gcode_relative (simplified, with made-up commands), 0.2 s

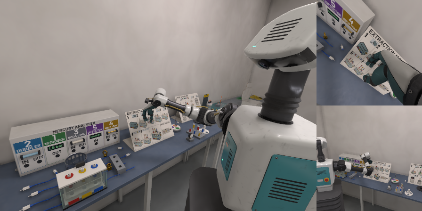R 446 -563 238, -10 7 -99, 85 -52 -12, 34, tips 15 23 124, 23 71 126, 7 72 125, -10 40 66, -21 39 60. Base. Camera 208 366 685, 17 -93 -33, -98 -21 7

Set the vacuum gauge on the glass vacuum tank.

G91 G1 X-1.9 Y0.7 Z0.7 A0.0 B0.0 C0.0 S34.1
M100 (base) -26.3 -0.4 -6.4
